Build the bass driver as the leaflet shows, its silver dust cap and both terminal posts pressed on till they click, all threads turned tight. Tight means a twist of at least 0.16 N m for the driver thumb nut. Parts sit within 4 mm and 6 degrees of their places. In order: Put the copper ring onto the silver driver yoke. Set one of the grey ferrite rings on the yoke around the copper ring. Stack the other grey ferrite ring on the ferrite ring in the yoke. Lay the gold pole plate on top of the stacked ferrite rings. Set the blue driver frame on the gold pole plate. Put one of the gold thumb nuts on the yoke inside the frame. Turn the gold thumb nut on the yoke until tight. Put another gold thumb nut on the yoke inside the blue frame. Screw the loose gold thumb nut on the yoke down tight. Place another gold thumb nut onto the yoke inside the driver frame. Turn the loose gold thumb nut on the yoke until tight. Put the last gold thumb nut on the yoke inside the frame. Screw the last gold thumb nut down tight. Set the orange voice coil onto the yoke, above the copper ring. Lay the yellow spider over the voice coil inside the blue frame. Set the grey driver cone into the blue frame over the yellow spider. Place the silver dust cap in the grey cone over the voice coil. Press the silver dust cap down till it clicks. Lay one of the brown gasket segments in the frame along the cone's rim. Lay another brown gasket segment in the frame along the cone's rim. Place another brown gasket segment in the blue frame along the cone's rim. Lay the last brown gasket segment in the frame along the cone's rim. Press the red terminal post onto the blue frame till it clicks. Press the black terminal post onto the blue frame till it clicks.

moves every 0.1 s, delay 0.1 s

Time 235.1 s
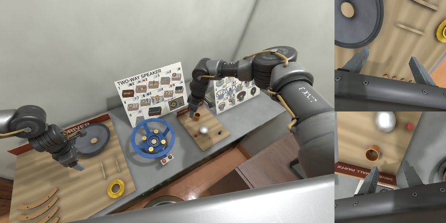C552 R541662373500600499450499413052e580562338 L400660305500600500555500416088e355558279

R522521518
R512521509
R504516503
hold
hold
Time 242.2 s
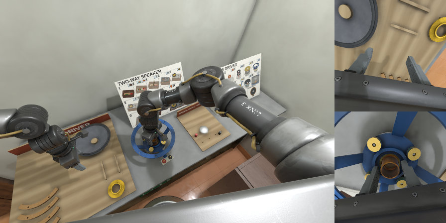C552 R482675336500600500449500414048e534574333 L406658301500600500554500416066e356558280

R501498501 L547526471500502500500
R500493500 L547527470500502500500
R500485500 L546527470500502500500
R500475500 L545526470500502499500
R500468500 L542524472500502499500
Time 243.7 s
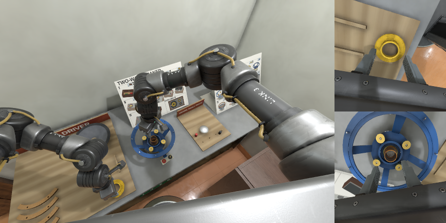C552 R482654336500600500449500414048e537559336 L439676279500600500550500413060e387585302

L499512500
L499515500e497507493
L500514500
L501513500
L501512499
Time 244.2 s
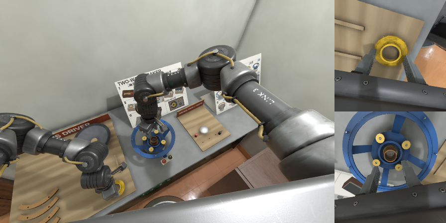C552 R482655336500600500449500414048e537560336 L439683279500600500550500413060e386588300

L500507500
hold
hold
L500500500500500500497
hold
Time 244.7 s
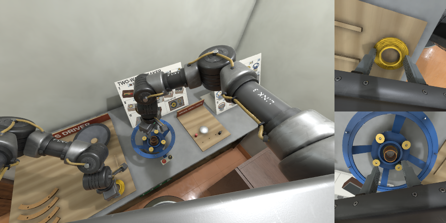C552 R482655336500600500449500414048e537560336 L439685279500600500550500413060e386590298

hold
L500500499500500500497
hold
L500500499500500500497
hold
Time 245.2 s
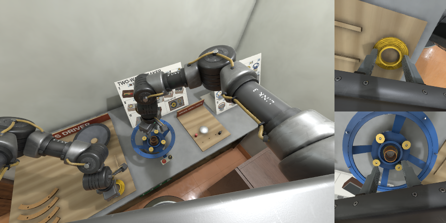C552 R482655336500600500449500414048e537560336 L439685279500600500550500413051e386590298

L501499500500500500497
hold
L500500500500500500497
L500500500
L500500500500500500497
hold
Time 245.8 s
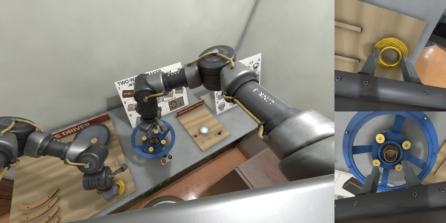C552 R482655336500600500449500414048e537560336 L440685279500600500550500413046e386590298

L500500500500500500497
L500500500500500500497
L500500500500500500497
L500500500500500500497
L500500500500500500497
L500500500500500500497
L500500500500500500497
R505500502500500500522 L500495500500500500497
R515500505 L501485500500500500497
R529500510 L504471504500500500497
R543499515 L509458511500500500497
R553499518 L517453520500500500497e522459530
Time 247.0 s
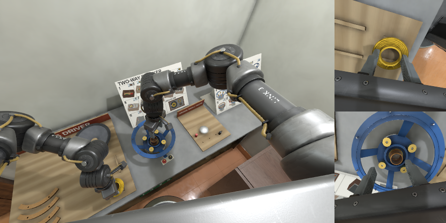C552 R489655339500600501449501414069e543560338 L441678280500600500550500413046e387587301

R558499520 L524456529499500500497e528457530
R559500520 L530464536499500500497e531462526
R558500520 L533471540500500500497e531467522
R558499520 L535476543500500500497e534464521
R557499520 L536480545500500500497e535462519
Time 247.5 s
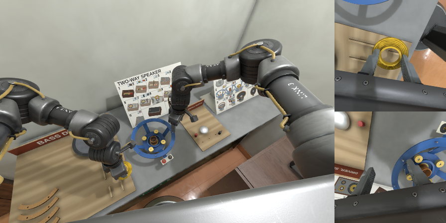C552 R516654348500600500449500414070e567557340 L453659295500600500550500413046e399568313

R558499521 L537484547500500500497
R558500520 L538489547500500500497
R559500520e543493490 L538495547500500500497
R558499520e538492490 L538500547500500500497
R557499521 L538505547501500500497
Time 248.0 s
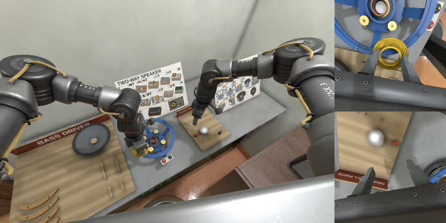C552 R544654358500600500449500414070e590555336 L471654317500600499550500413046e415557320

R558499520 L538509547501500500497
R554502518 L534512543501500500497
R548505517 L530515537501500500497
R535511512 L520519526501500500497
R520516507500500499500 L511521515501500500497
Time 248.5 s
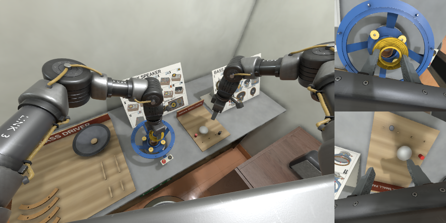C552 R570656367500600500449500414070e606554330 L488660338499600500550500413046e435561321

R506515503 L503518506500500500497
R500509500 L499510501500500499497
L498503500500500499497
L499500499501500500497
L501500499501500500497
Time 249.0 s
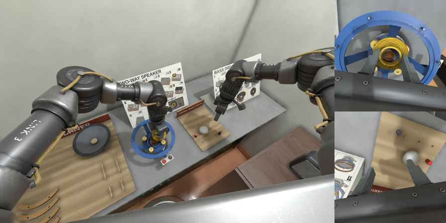C552 R574661368500600500449500414070e607557329 L490665341500600499550499413046e441566320

L501500499500500500497
L500500500500500500497
L498500500500500500497
L491503495500500500497
L484505491500500500497
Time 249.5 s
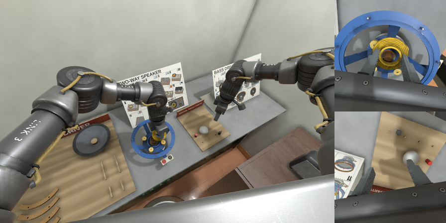C552 R573661368500600500449500414070e607557329 L489665340500600500550500413046e441566320

L479507488500500500497
L481507490500500500497
L487507493500500500497
L495506497500500500497
L500505499
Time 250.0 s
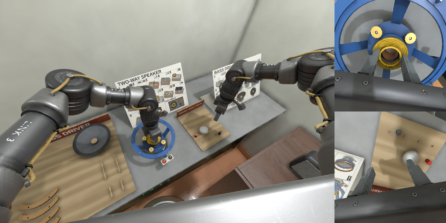C552 R574661368500600500449500414070e608557329 L482669336500600500550500413046e433568320

L501505500
L500505500
L499505500
L500507500
L500510500
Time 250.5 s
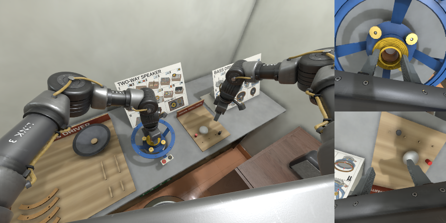C552 R573661368500600500449500414070e607557329 L482671336500600500550500413046e433569320

R500500500 L500511499
L500511499
hold
L500503500
hold
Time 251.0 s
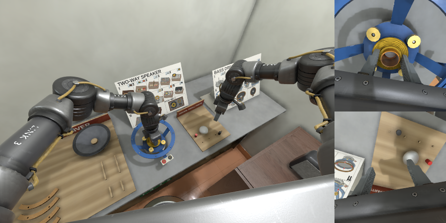C552 R573661368500600500449500414070e607557329 L482676336500600500550500413046e434573319

hold
L500500500500500500510
hold
hold
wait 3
L499494500
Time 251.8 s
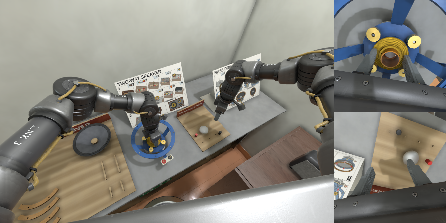C552 R573661368500600500449500414070e607557330 L482676336500600500550500413056e434573319

L498484499
L491473498501500501500
L479466496502500502500
L464467493504500502500e465473502
Re499497501 L451475490505500502500e455475498
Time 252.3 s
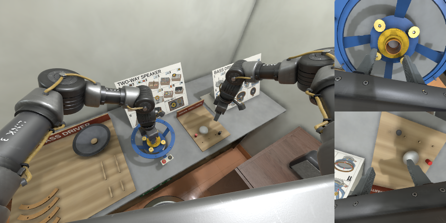C552 R573661368500600500449500414070e607557329 L477665335498600502550503413056e428567320

L443484487505500503500
L441488487505500504500
L441493487505500504470
L441497487506500504500
L442503487506500503500e454496481
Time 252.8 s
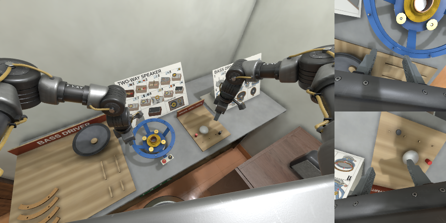C552 R573660368500600500449500414070e607556330 L450658330493599511549513414049e406557317

L442508488506500503500e453500478
L442514488505500504500e457507476
L443519487505500504500e456513472
L445521488505500504500
L448521489506500503500e456521462
